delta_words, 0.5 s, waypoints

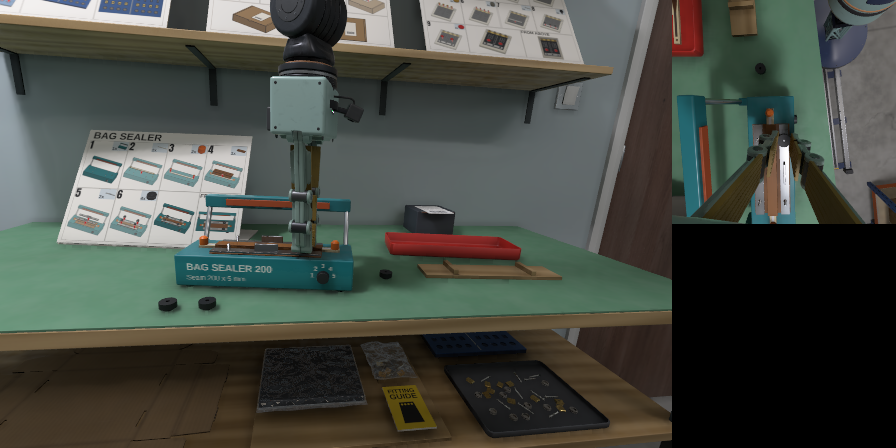R -48 143 518, -1 100 0, -15 0 -99, 22. Base. Camera 237, 1 23 97, 100 -4 0

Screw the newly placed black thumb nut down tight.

R right 0 cw 1 open 11 B500500500
